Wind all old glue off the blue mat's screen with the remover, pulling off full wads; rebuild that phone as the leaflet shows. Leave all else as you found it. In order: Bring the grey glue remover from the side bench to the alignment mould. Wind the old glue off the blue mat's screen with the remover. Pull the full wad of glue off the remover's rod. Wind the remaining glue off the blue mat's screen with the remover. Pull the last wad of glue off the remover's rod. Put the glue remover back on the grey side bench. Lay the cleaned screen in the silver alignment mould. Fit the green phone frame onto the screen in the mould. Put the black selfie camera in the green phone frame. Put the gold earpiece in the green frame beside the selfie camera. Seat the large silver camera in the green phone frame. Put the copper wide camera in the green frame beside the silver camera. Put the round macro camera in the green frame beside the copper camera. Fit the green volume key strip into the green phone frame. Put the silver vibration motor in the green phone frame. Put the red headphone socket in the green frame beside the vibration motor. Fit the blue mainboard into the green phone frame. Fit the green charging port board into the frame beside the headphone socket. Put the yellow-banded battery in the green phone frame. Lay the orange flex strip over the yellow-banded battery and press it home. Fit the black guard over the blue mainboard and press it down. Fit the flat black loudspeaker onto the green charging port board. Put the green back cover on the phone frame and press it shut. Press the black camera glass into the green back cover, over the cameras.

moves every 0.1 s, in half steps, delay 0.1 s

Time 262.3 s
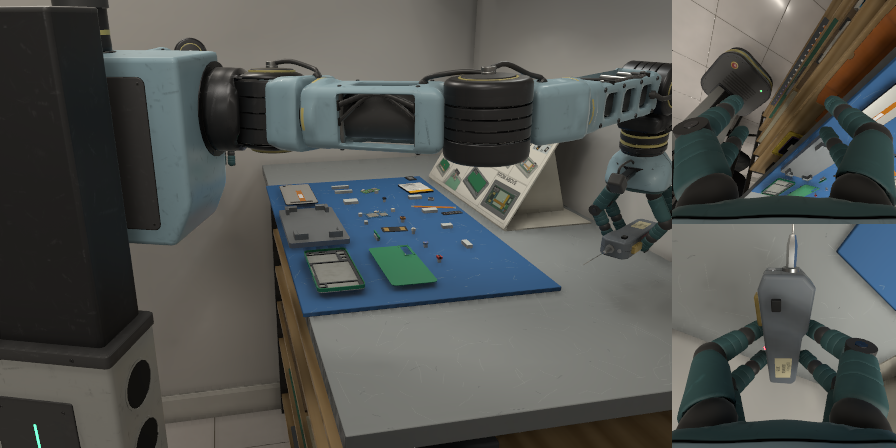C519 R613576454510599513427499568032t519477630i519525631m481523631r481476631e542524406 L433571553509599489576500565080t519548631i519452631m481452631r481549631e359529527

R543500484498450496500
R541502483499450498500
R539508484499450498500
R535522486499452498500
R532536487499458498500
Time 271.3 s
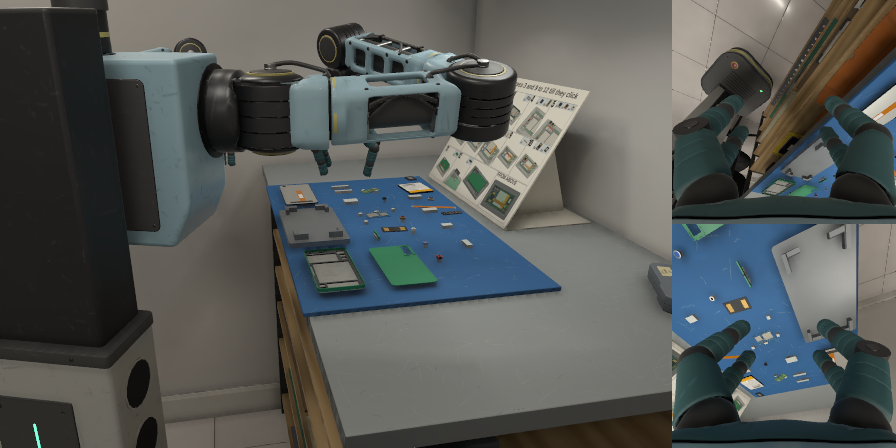C519 R507564518503598517401500517065t519459631i519541631m481540631r481460631e550525448 L433571553509599489576500565080t519548631i519452631m481452631r481549631e359529527

hold
B501501496
B503502483
B506505466
B509507449
B511508438
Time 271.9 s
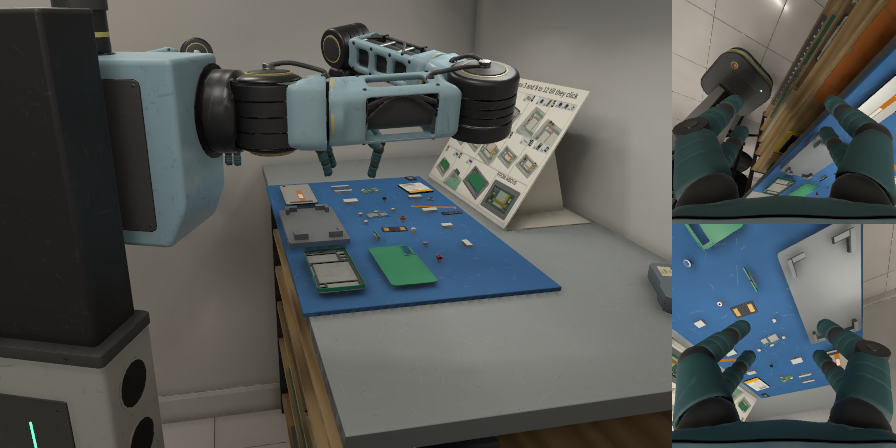C519 R510564515504598517402500522065t519459631i519541631m481540631r481460631e550525443 L438571553509599489579500562080t519548631i519452631m481452631r481549631e363529531

B512509432
B512509432
B511508438
B509506450
B506505467
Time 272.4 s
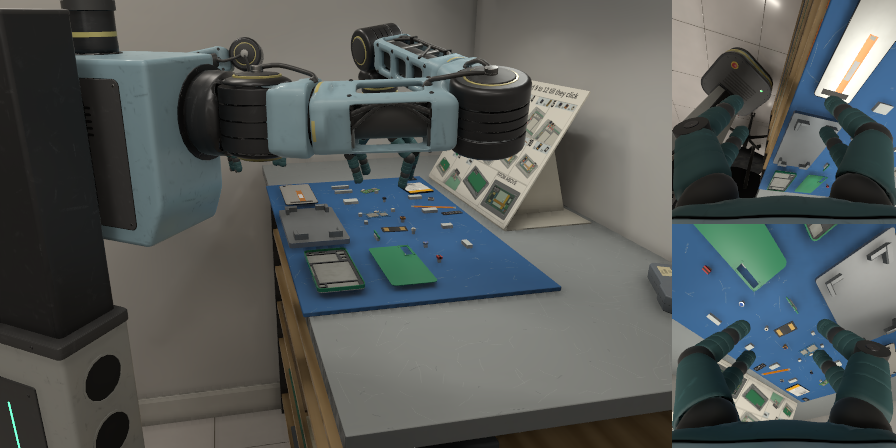C519 R524564499507598516410500543065t519459631i519541631m481540631r481460631e546525420 L462571553506599487591500542080t519548631i519452631m481452631r481549631e384529548

R497498499 B503503484
B503503488
B506507476
B511513458
B515518443
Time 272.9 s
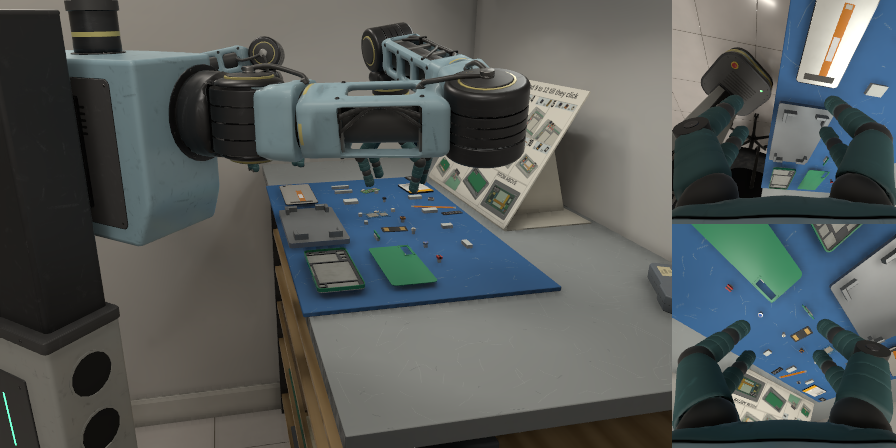C519 R528564493509598515414500551065t519459631i519541631m481540631r481460631e543525412 L471571551505599487594500534080t519548631i519452631m481452631r481549631e393529554

B517520435
B518521432
B517520435
B515518443
B511513456
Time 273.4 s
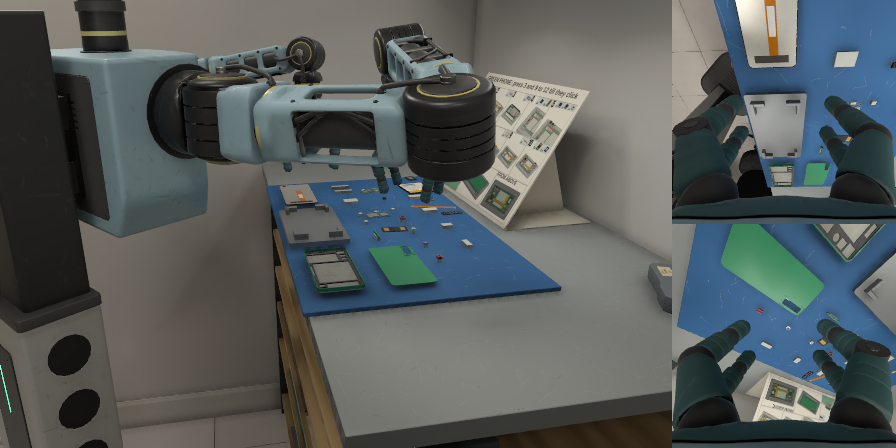C519 R533564480512598513427500569065t519459631i519541631m481540631r481460631e530525398 L490571549502599486599500513080t519548631i519452631m481452631r481549631e415529569

B507508474
B503505487
B503508485
B506517469
B511526452
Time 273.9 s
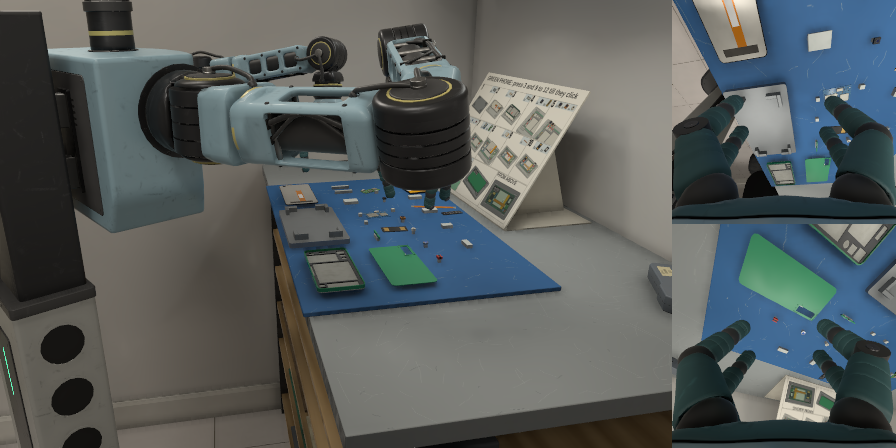C519 R534564473513598512435500576065t519459631i519541631m481540631r481460631e522525392 L499571547500599486600500503080t519548631i519452631m481452631r481549631e425529574

B514533439
B516536432
B516537431
B515534437
B512528447
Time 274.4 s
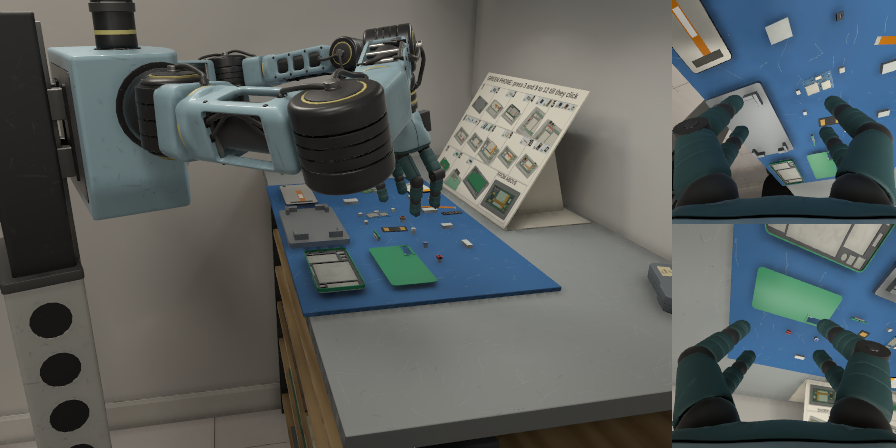C519 R529564465515598508452500588065t519459631i519541631m481540631r481460631e501525388 L510571544497599486598500482080t519548631i519452631m481452631r481549631e444529586

B508520462
B504510480
hold
hold
hold
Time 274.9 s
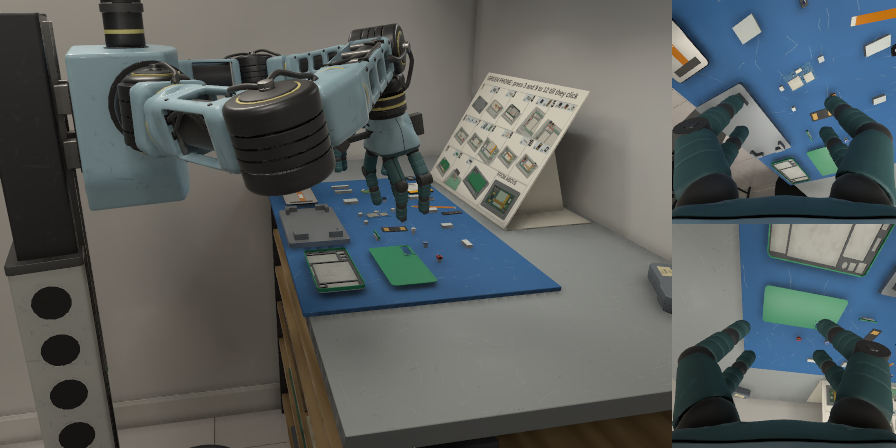C519 R526564461516598507463500593065t519459631i519541631m481540631r481460631e489525387 L516571542496599487595500470080t519548631i519452631m481452631r481549631e456529591

hold
hold
L481502516502494499500t500492500i500507500m500508500r500491500
L464504530504486500500t500489500i500511500m500511500r500488500
L438508551506478499500t500497500i500504500m500504500r500495500
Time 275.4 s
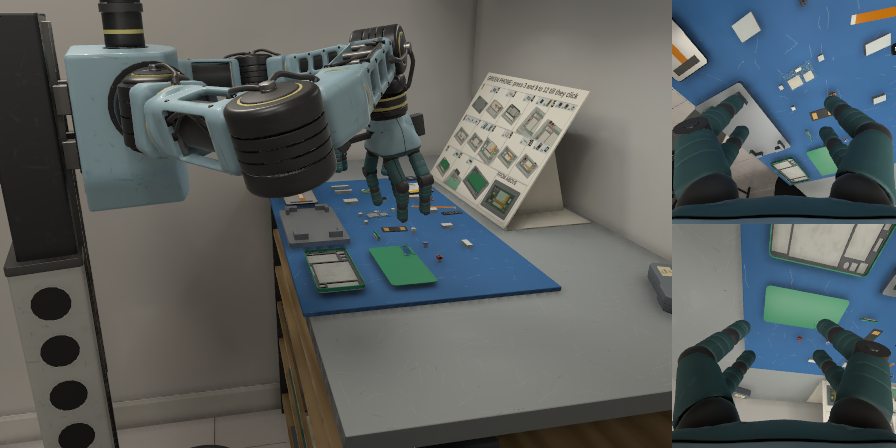C519 R526564460516598507462500593065t519459631i519541631m481540631r481460631e489525387 L516571542496599487596500471077t519546631i519453632m481454631r481547631e455529591

L420512569506470499500t500487499i500521498m500521498r500479498
L403514581509464500500t500497500i500503500m500504500r500496500
L397516586510462502500t500484497i500521496m500521496r500478496
L394516590510460502500t500503500i500495500m500494500r500506500
L394518590510460502500
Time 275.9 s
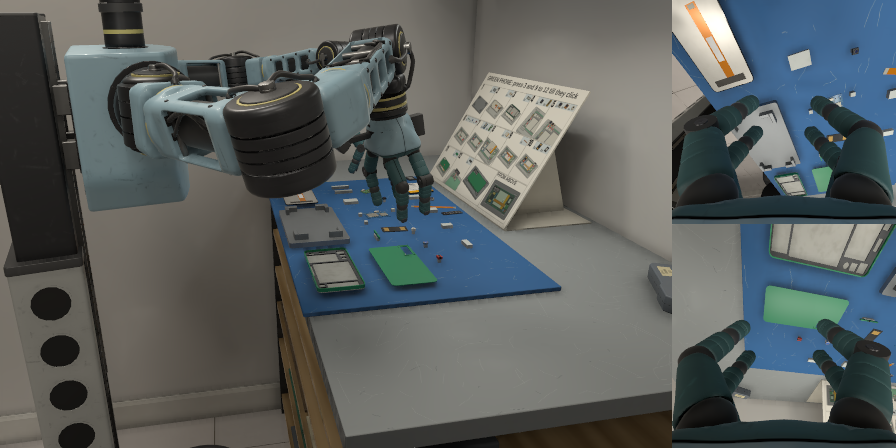C519 R526564460516598507462500593065t519459631i519541631m481540631r481460631e489525387 L501573555500600492600500491046t519532631i519469631m481470631r481529630e441531605

L397516586512462501500
L405518580510464502500
L425522562508472503500
L448524544505480502500
L469520523
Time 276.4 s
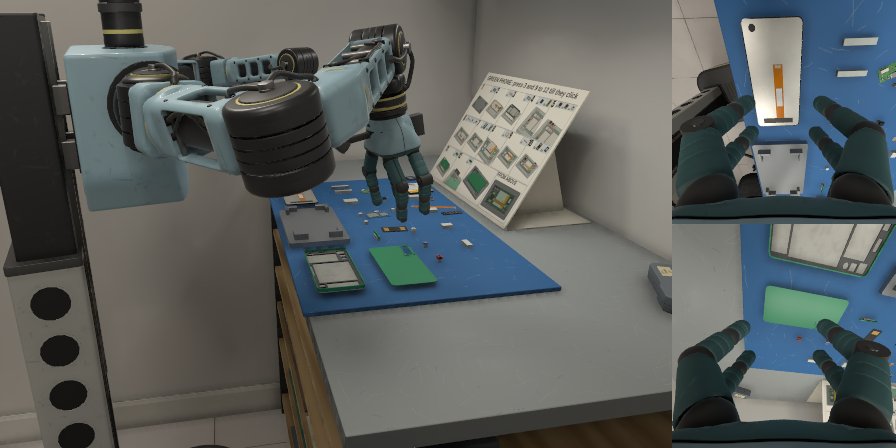C519 R526564460516598507462500593065t519459631i519541631m481540631r481460631e489525387 L481577572501600498599499517057t519536631i519464631m481463631r481536631e418532615

hold
L493504503501498502500
hold
hold
hold
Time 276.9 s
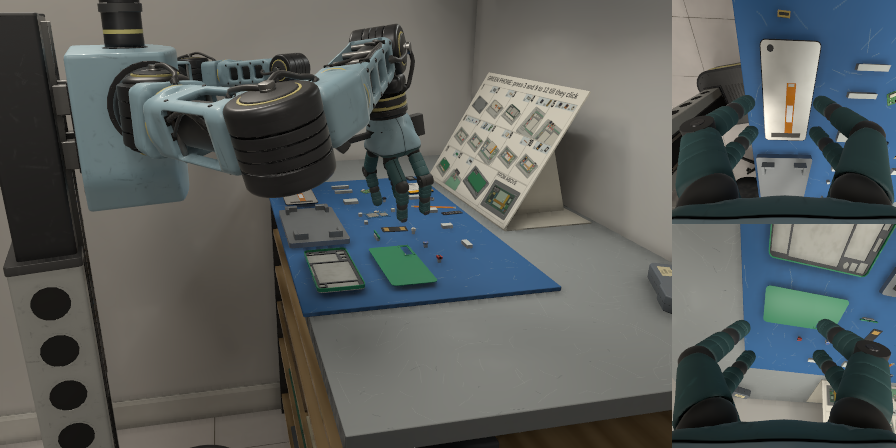C519 R526564460516598507462500593065t519459631i519541631m481540631r481460631e489525387 L478580575500600500598500522057t519537631i519463631m481463631r481537631e413532616

L502518499
L505538497500502500500
L507554497500504500500
L506558495
L503548496
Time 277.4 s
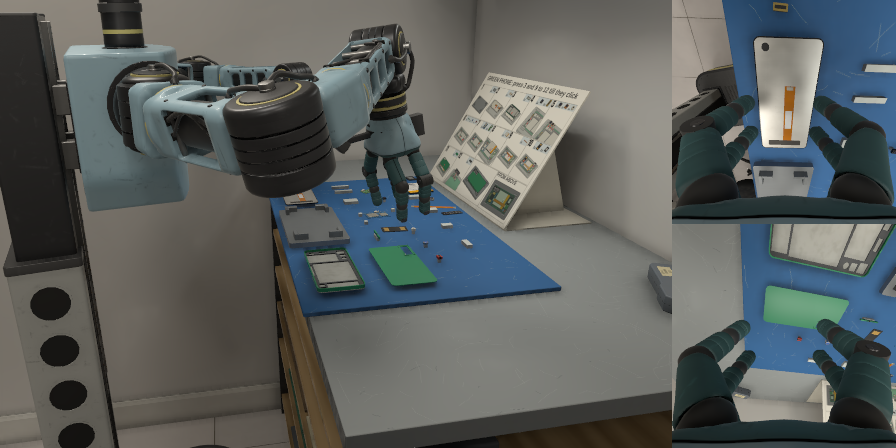C519 R526564460516598507462500593065t519459631i519541631m481540631r481460631e489525387 L479586575500600500598500521057t519537631i519463631m481463631r481537631e414534616

L501538497
hold
L497510499
hold
Lt500501500
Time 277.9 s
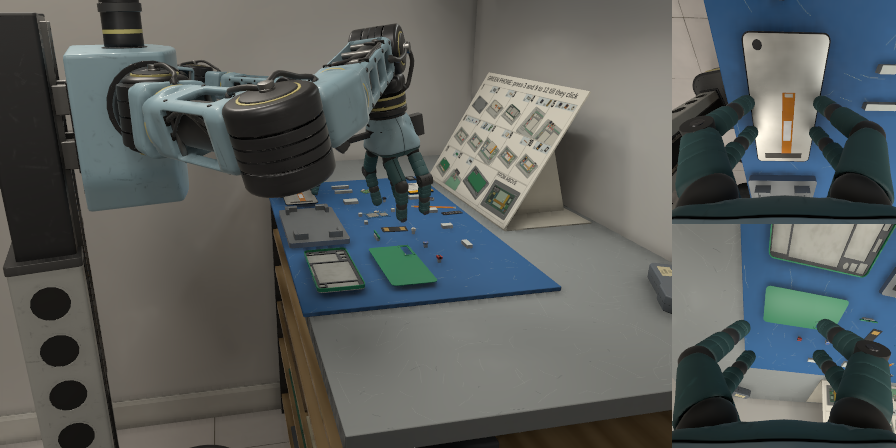C519 R526564460516598507462500593065t519459631i519541631m481540631r481460631e489525387 L479592574500600500598500520057t519537631i519463631m481463631r481537631e415536616

Lr500500501
hold
Lt500495500i500505500m500505500r500495500
hold
Lt500495500m500505500
Lt500500501i500505500m500505500r500495500
Li500505500m500505500r500495500
Li500501500m500505500r500500501
Lt500498500i500502500m500502500r500497500
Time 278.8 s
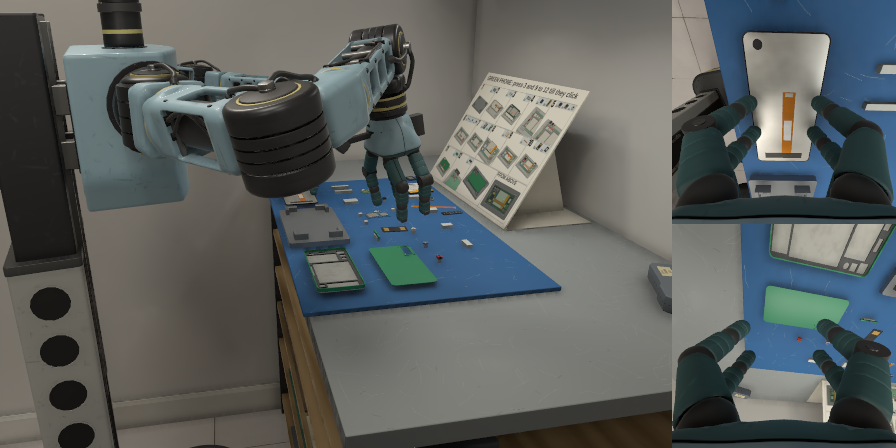C519 R526564460516598507462500593065t519459631i519541631m481540631r481460631e489525387 L479591574500600500598500520052t519535632i519466631m481467631r481534631e415536616

Lt500493499i500509499m500509499r500490499
Lt500489498i500515497m500515497r500484497
Lt500488497i500517496m500518496r500481496
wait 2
Lt500488498
hold
L498502501
L498496501
L498486501
L498472501
L497462499
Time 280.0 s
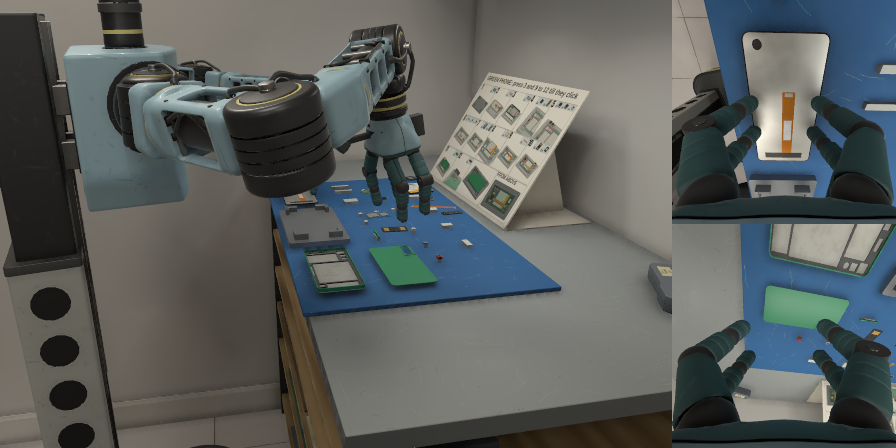C519 R526564460516598507462500593065t519459631i519541631m481540631r481460631e489525387 L479591574500600500598500520051t519534631i519467631m481467631r481534631e415536616

L497458499
L497466499
hold
L497490499
hold
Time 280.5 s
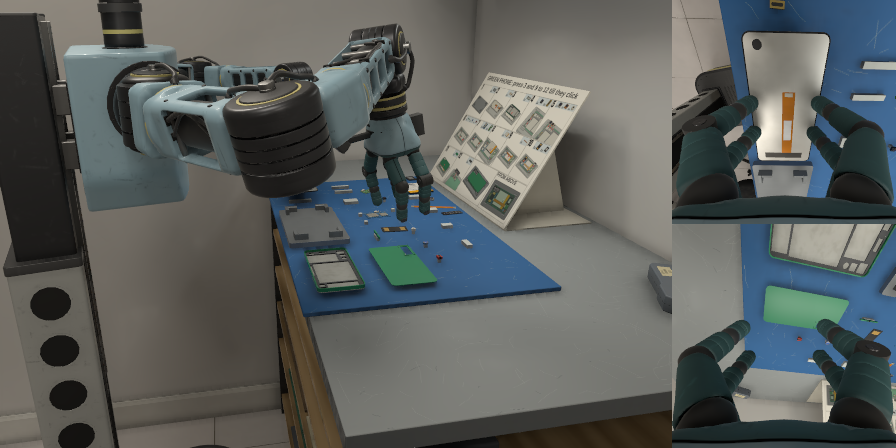C519 R526564460516598507462500593065t519459631i519541631m481540631r481460631e489525387 L479584574500600500598500520051t519534631i519467631m481467631r481534631e415534616

hold
hold
L502498481
L508498461e532496494
L512496432
L517496410
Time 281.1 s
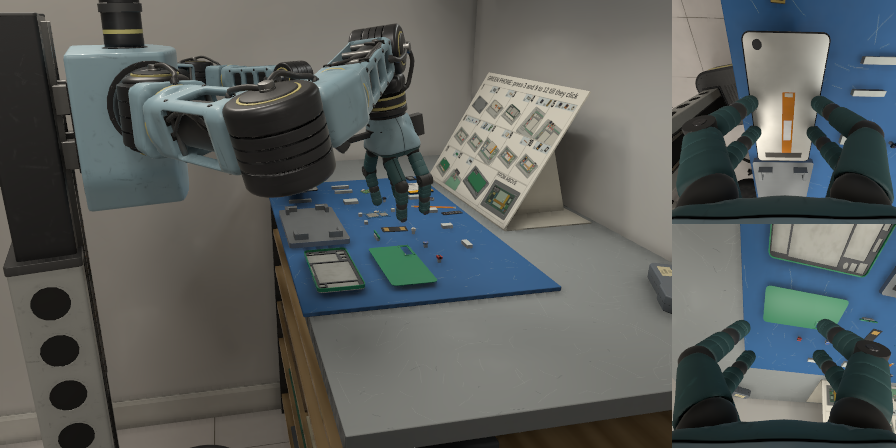C519 R526564460516598507462500593065t519459631i519541631m481540631r481460631e489525387 L480584572500600500598500520051t519534631i519467631m481467631r481534631e417534616

L520494393
L521496381
L522496379
L522496377
L522494377
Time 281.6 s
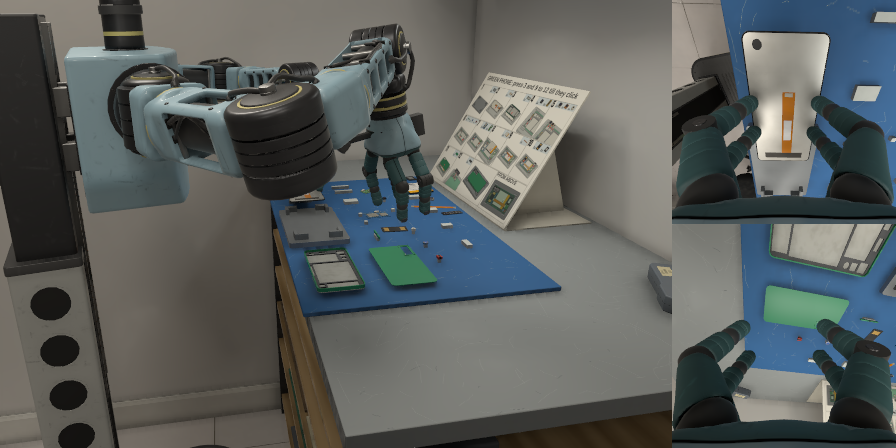C519 R526564460516598507462500593065t519459631i519541631m481540631r481460631e489526387 L484583551500600500598500520051t519534631i519467631m481467631r481534631e434535609

L522496377
L520500384
L519506396
L512516423
L508524452496498497500
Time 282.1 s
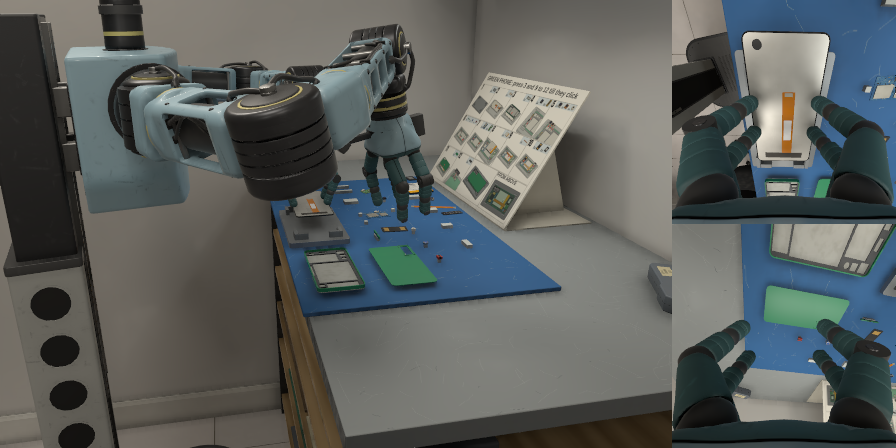C519 R526564460516598507462500593065t519459631i519541631m481540631r481460631e489526387 L489583527500600500598500520051t519534631i519467631m481467631r481534631e452536594

L503522479
hold
L497504499
hold
hold
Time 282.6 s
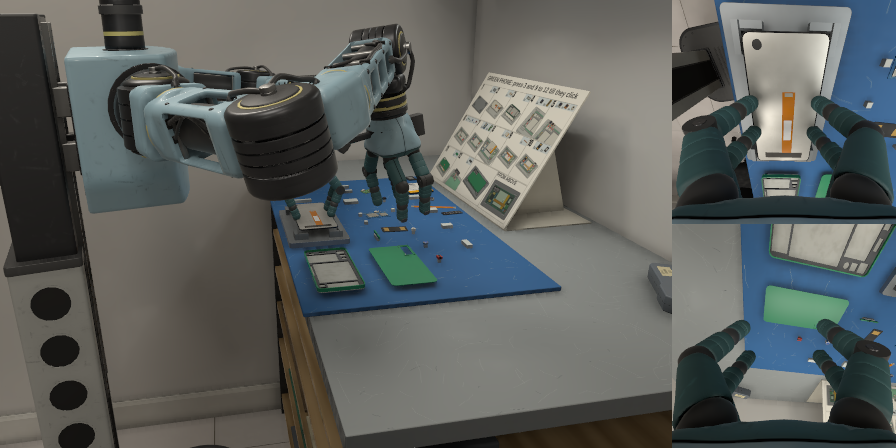C519 R526564460516598507462500593065t519459631i519541631m481540631r481460631e489526387 L490587521501600499598500521051t519534631i519467631m481467631r481534631e455538589

L496506500500502500500
L496514500
L496520500
L496520500501502497500
hold
hold
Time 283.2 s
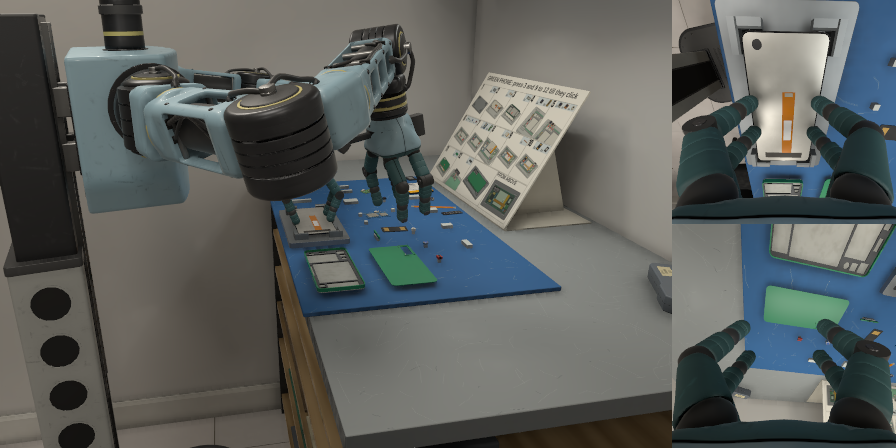C519 R526564460516598507462500593065t519459631i519541631m481540631r481460631e489526387 L490589520501600499598500520051t519534631i519467631m481467631r481534631e455539589

L498500501500500500500
L498500501
hold
hold
Lt500489499i500516497m500516497r500484497
Lt500495500i500508499m500509499r500491499
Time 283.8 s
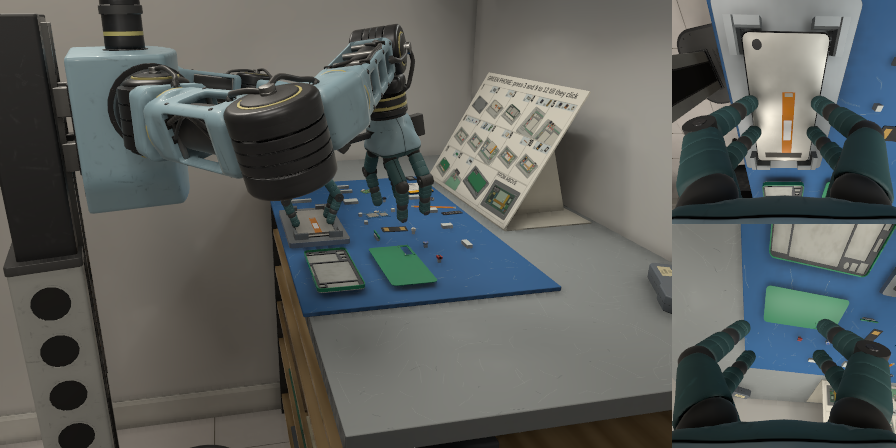C519 R526564460516598507462500593065t519459631i519541631m481540631r481460631e489526387 L490590520501600499598499520051t519534631i519467631m481467631r481534631e455539589

Lt500501500i500499500m500499500r500500499
Lt500503500i500496500m500496500r500503500
Li500495500r500504500
Lm500496500r500503500
Li500496500m500496500
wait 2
Lm500499500
L498494501i500501500m500501500
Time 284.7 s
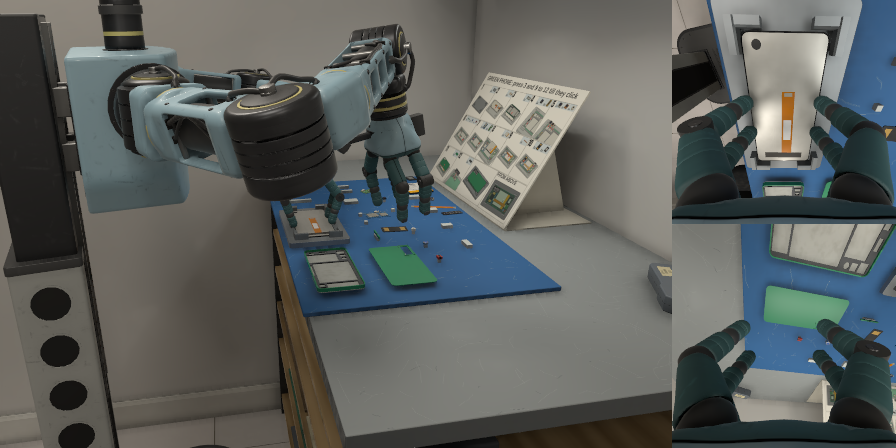C519 R526564460516598507462500593065t519459631i519541631m481540631r481460631e489526387 L490590520501600500598499520059t519537631i519462631m481462631r481537631e455539589

L498486501
L498474501
L496462502
L496462502
hold
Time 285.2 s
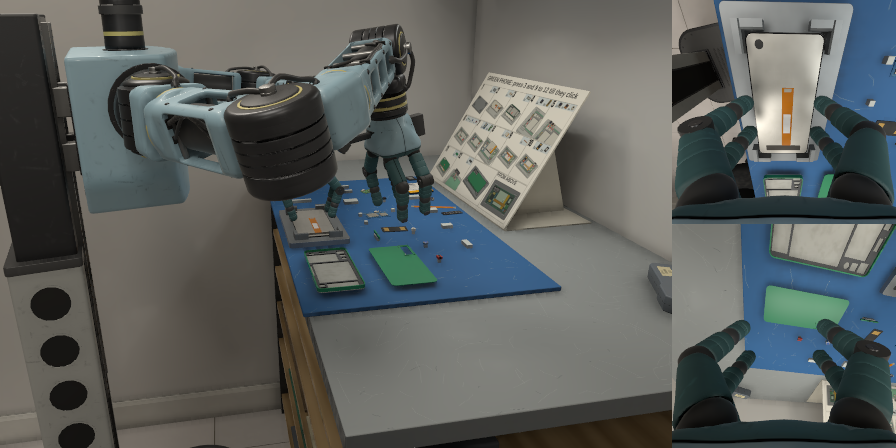C519 R526564460516598507462500593065t519459631i519541631m481540631r481460631e489526387 L490586520501600499598499520059t519537631i519462631m481462631r481537631e456538589

L498488501
hold
hold
hold
R496498502500492500500t500501501m500499500r500501500 L496494520
R494500501498482501500t500507500i500491499m500490499r500509499 L494488543
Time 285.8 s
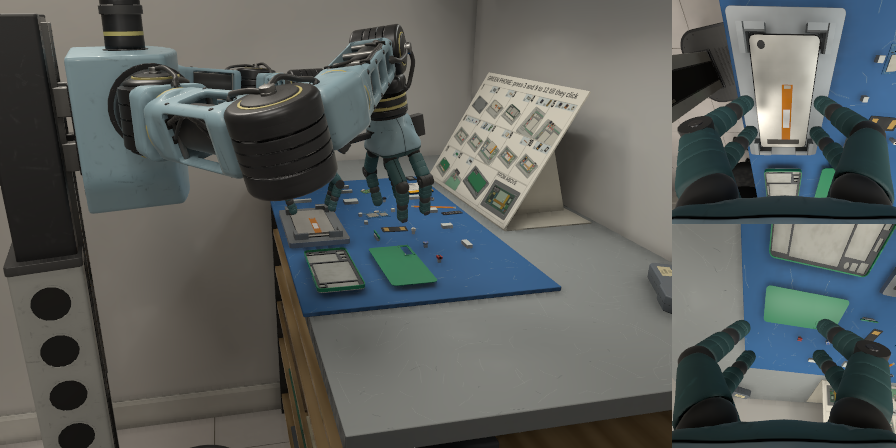C519 R526564460516598507462500593065t519459631i519541631m481540631r481460631e489526387 L490584520501600500598499520058t519537631i519462631m481462631r481537631e456536589

R490502502497472504500t500503500i500497499m500497500r500503500 L491482575
R488502503497462504500t500509499i500487499m500487499r500513499 L490476600
R485504505495456504500t500499500i500502500m500502500r500498500 L488472616
R485504505495452504500 L486470626
R483506506495450504500 L486470630
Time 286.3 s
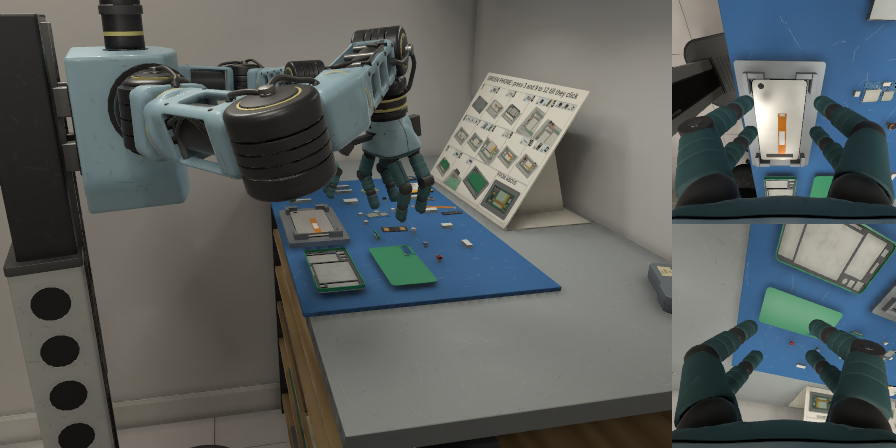C519 R525565460513599508445500584049t519466631i519532631m481532631r481468631e489526387 L489580535501600499598499520058t519537631i519462631m481462631r481537631e447535599

R480506505495450504500 L486470630
R478508506495450504500 L487468632
R477508507495450503500e504496505 L486468630501500502500
R473510508495450503500 L487468632
R469512508493450503500 L486468630
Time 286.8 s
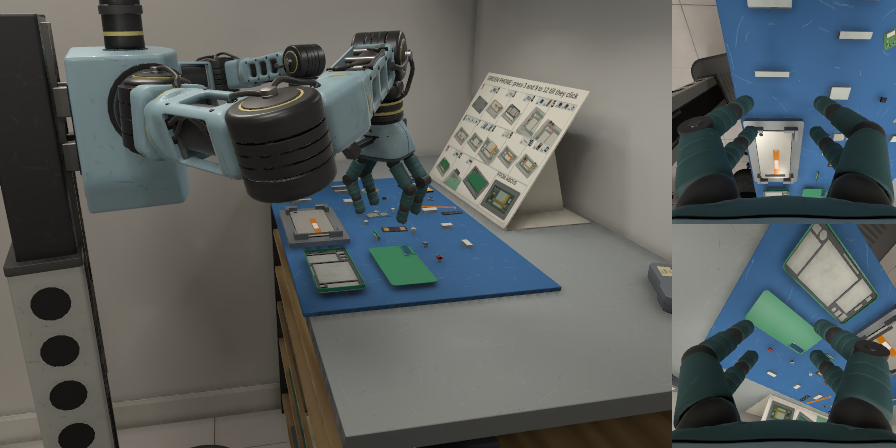C519 R521567461507599508419500559059t519463631i519538631m481537631r481463631e489527387 L487574561501600499598499519058t519537631i519462631m481462631r481537631e429532611

R464514508493450503500 L487470632
R460516510493450503500 L486470630
R457516512495450503500 L486470624
R455518512495450503500 L488472614
R451520512494450501500 L491476593
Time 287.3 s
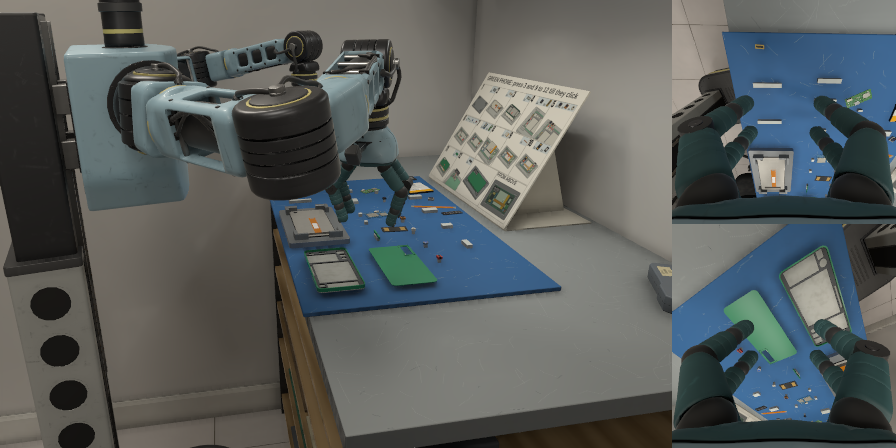C519 R514570463502600505404501527059t519463631i519538631m481537631r481463631e491527388 L484568588501600498598500520058t519537631i519462631m481462631r481537631e415529616

R449522513494450501500 L493482570
R449524513494452501500 L495488542
R451526512495454503500 L496494520
R458528509496464502500
R468528506498472501500
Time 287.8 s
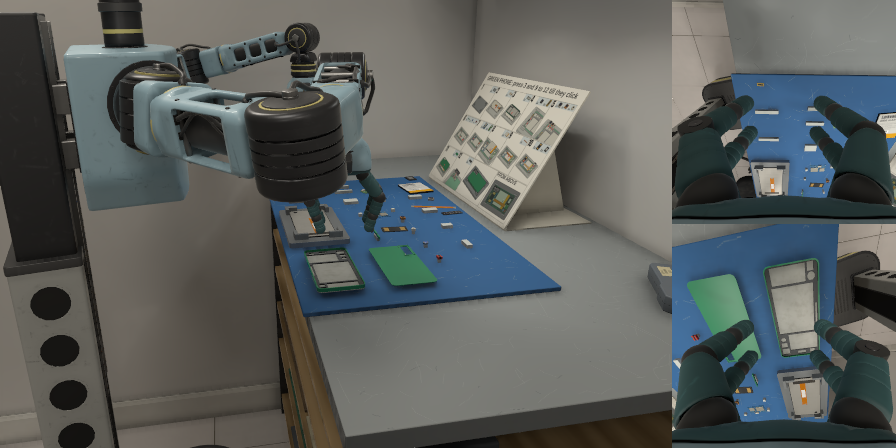C519 R504574466500600501400501493059t519463631i519538631m481537631r481463631e493528390 L483565602501600499598500519058t519537631i519462631m481462631r481537631e410528617

R481520502498484501500
hold
hold
hold
hold
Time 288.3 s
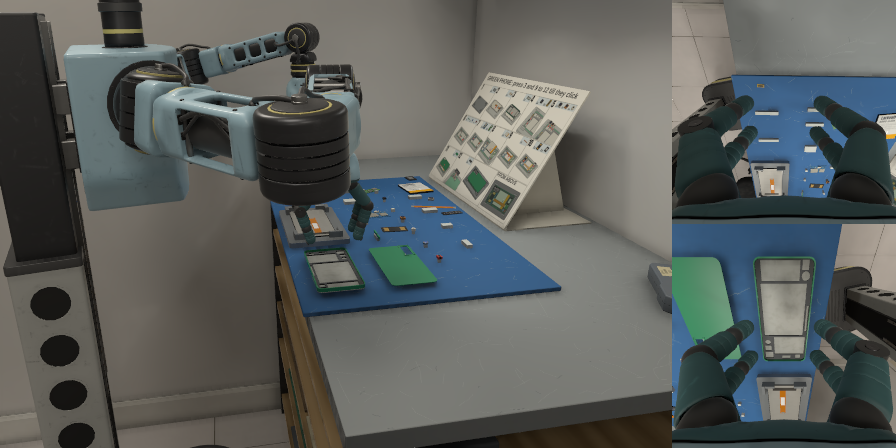C519 R500578467500600500402500480059t519463631i519538631m481537631r481463631e494529391 L483565602501600499598500520058t519537631i519462631m481462631r481537631e410528617

hold
hold
R499500498 L499498498
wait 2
R498520496
R498540496502502499500
R497556495
R499560494
R497552495499502498500
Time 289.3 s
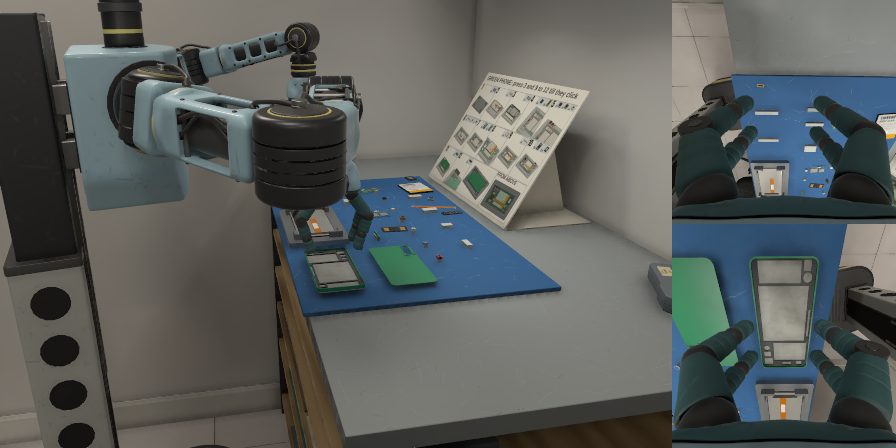C519 R500583467500600500402500481059t519463631i519538631m481537631r481463631e493531391 L483565602501600499598500520058t519537631i519462631m481462631r481537631e410528617

R498538496
R497522499
hold
hold
hold
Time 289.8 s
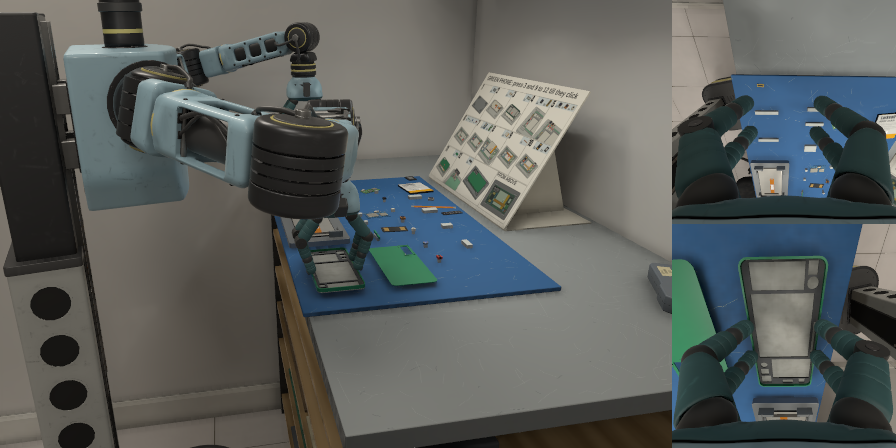C519 R500590466500600500402500482059t519463631i519538631m481537631r481462631e492533390 L483565602501600499598500520058t519537631i519462631m481462631r481537631e410528617

Rm500501501r500500501
hold
Rt500505500i500495500m500495500r500505500
Rm500495500
Rt500505500i500495500m500495500r500505500
Rt500505500i500495500m500495500r500505500
Rt500500501i500495500r500505500
Ri500495500m500500501r500505500
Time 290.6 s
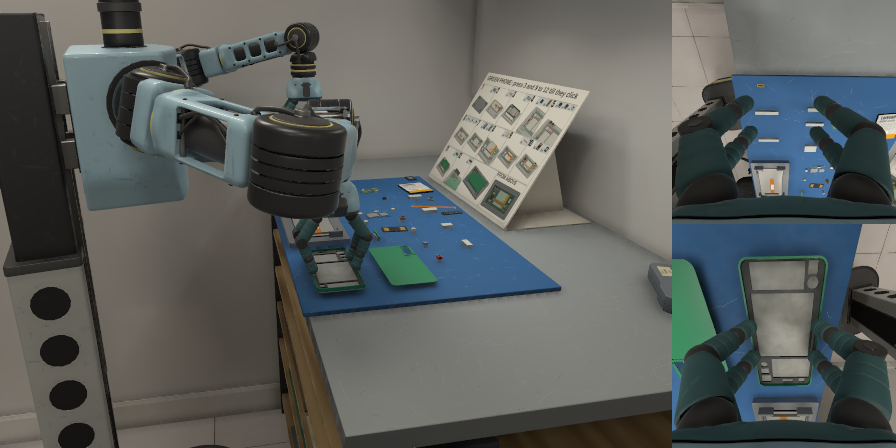C519 R500590466501600500402501482052t519466631i519534631m481534631r481466631e492533390 L483565602501600499598500520058t519537631i519462631m481462631r481537631e410528617

Rt500501500i500498500m500498500r500502500
Rt500506499i500492499m500492499r500508499
Rt500510498i500485498m500485498r500515497
Rt500512498i500482497m500482497r500519497
hold
Rt500512498
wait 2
R499502498
R499496498e502490499
R500486500
R500472500
R497462499
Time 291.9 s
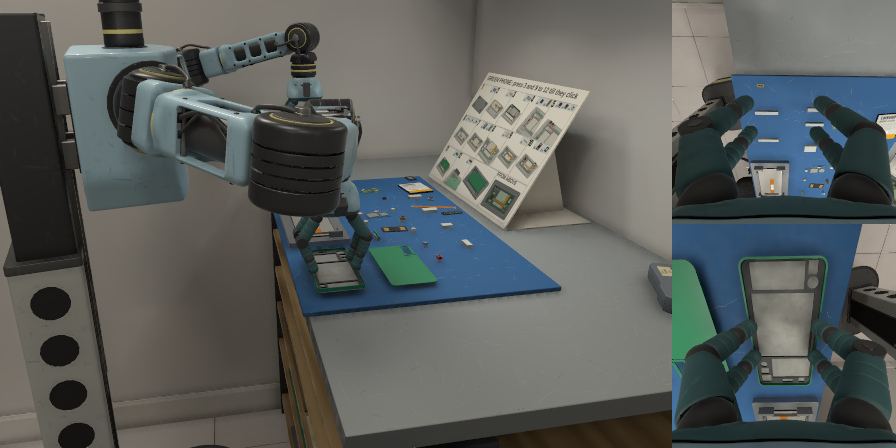C519 R500590466500600500402500482052t519466631i519534631m481534631r481466631e493532390 L483565602501600499598500520058t519537631i519462631m481462631r481537631e410528617

R497458499
R497466499
hold
hold
hold
